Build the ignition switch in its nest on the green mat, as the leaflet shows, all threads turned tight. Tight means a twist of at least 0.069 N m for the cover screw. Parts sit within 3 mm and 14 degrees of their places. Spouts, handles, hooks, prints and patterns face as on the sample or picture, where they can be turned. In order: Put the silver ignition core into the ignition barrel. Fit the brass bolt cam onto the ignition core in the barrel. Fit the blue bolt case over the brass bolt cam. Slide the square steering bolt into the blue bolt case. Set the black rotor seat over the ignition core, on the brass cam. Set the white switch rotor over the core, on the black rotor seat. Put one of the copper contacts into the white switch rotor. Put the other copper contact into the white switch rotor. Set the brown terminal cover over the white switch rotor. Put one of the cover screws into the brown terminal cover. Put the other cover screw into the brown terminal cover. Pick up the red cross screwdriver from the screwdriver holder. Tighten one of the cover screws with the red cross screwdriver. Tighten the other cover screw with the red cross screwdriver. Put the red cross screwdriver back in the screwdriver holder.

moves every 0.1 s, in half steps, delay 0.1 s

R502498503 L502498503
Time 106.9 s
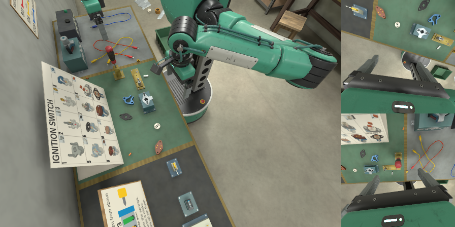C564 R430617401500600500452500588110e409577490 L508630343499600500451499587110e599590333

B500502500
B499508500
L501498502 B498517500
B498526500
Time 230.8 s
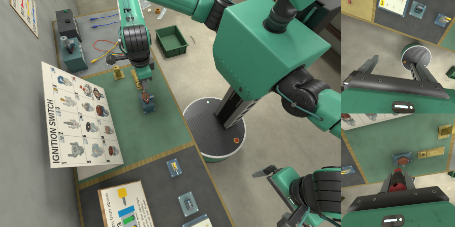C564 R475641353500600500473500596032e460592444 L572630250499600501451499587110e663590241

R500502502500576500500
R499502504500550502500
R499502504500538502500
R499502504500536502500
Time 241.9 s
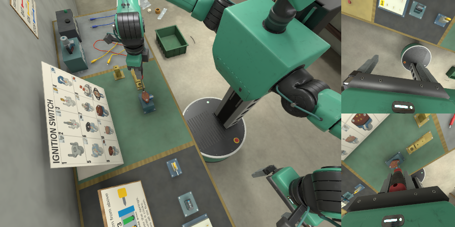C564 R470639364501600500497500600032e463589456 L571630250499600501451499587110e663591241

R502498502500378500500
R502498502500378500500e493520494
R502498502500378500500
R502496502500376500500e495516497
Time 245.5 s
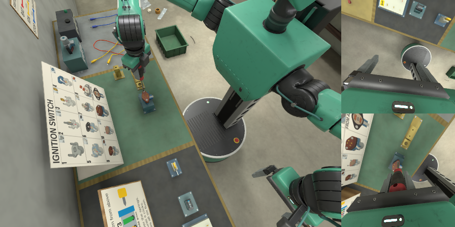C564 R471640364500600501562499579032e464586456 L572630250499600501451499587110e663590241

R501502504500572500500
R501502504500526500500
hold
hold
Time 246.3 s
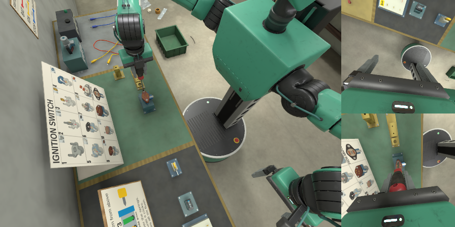C564 R470639364500600500591499541032e465583456 L571630250499600501451499587110e663591241

R502496502500382500500e492520498
R499498504500380500500
R502498502500378500500
R502498502500378498500e491524494
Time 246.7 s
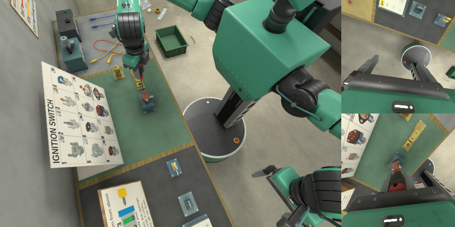C564 R470639364500600501530499595032e463587456 L572630250499600501451499587110e663591241

R502498502500378498500
R502498502500378500500e494516499
R502498502498378500500
R502496502498380500500
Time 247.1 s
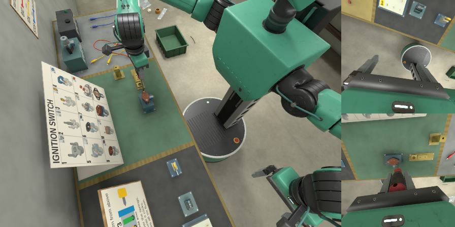C564 R470639364501600501444500583032e462592456 L572630250499600501451499587110e663591241

R502498502500378500500e493522494
R502498502500378500500
R502498502500376500500e495518495
R502496502500376500500
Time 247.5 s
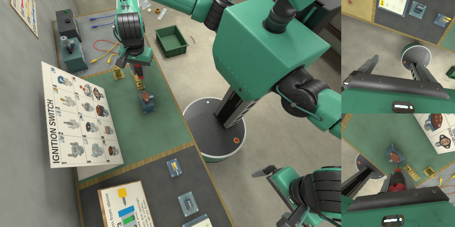C564 R470639364501600501400501497032e460597455 L572630250499600501451499587110e663591241

R502498502498378500500e495518495
R502498502498378500500
R502498502498378502500
R502498502500378502500e497514495
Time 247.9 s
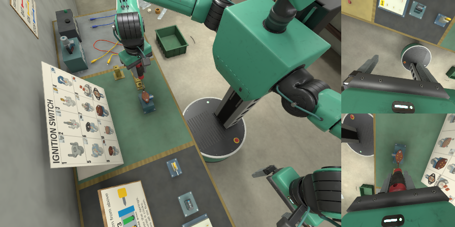C564 R470639364501600500431501427032e459600455 L572630250499600501451499587110e663590241

R502498502500378500500
R502498502500378500500
R502504502498378500500e496518497
R502512502500394500500
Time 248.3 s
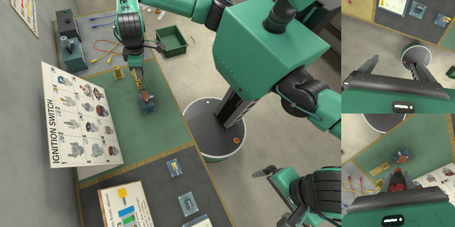C564 R471639364501600501525500403032e459605453 L572630250499600501451499587110e663591241

R502508502500476500500
R502502502500566500500
R502500502500612500500e503484507
R502500502500622500500
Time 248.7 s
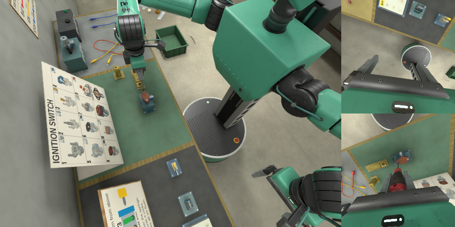C564 R470640364500600500500500400032e459604454 L572630250499600501451499587110e663591241

R502500502500622500500
R502500502500622498500e503484505
R502500502500624498500
R502500502500622500500
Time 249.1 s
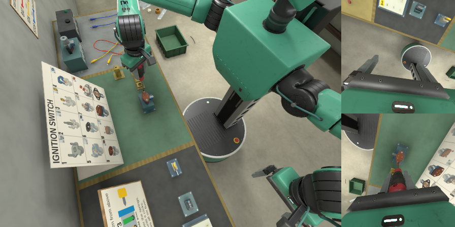C564 R470640364501600500429501429032e459602454 L572630250499600501451499587110e663591241

R502500502500620500500e504484503
R502500502500622498500
R502500502500622498500
R502500502500622500500e504484501
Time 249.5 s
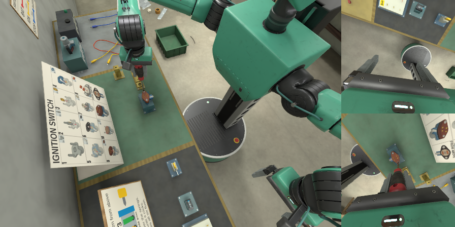C564 R470641364500600500401500511032e460598455 L572630250499600501451499587110e663591241

R502500502500622500500
R502500502500622500500e505478503
R502500502500624500500
R502500502500622500500
